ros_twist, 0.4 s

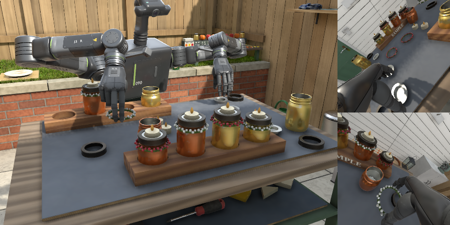R 511 -344 972, 2 -1 -100, 84 -55 3, 90, tips 15 -7 125, 24 99 126, 6 96 125, -10 40 61, -21 40 55. L 421 177 928, 1 -1 -100, -86 51 -1, 94, tips 15 8 124, 21 -101 125, 4 -101 125, -12 -102 122, -28 -98 106. Base. Camera 1267 -720 1290, -75 56 -36, 60 80 0

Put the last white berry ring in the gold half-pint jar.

right_twist: {linear: {x: -0.135, y: 0.183, z: 0.053}, angular: {x: 0.00, y: 0.00, z: 0.02}}
right_gripper: {position: 0.074}
right_thumb: {thumb_x: 0.000, thumb_y: 0.000, thumb_z: 0.000}
right_index: {index_x: 0.000, index_y: 0.000, index_z: 0.000}
right_middle: {middle_x: 0.000, middle_y: 0.000, middle_z: 0.000}
right_ring: {ring_x: 0.000, ring_y: 0.000, ring_z: 0.000}
right_little: {little_x: 0.000, little_y: 0.000, little_z: 0.000}
left_twist: {linear: {x: 0.005, y: 0.029, z: -0.010}, angular: {x: 0.01, y: -0.01, z: 0.03}}
left_gripper: {position: 0.094}
left_thumb: {thumb_x: 0.000, thumb_y: 0.000, thumb_z: 0.000}
left_index: {index_x: 0.000, index_y: 0.000, index_z: 0.000}
left_middle: {middle_x: 0.000, middle_y: 0.000, middle_z: 0.000}
left_ring: {ring_x: 0.000, ring_y: 0.000, ring_z: 0.000}
left_little: {little_x: 0.000, little_y: 0.000, little_z: 0.000}
cmd_vel: {linear: {x: 0.000, y: 0.000}, angular: {z: 0.000}}
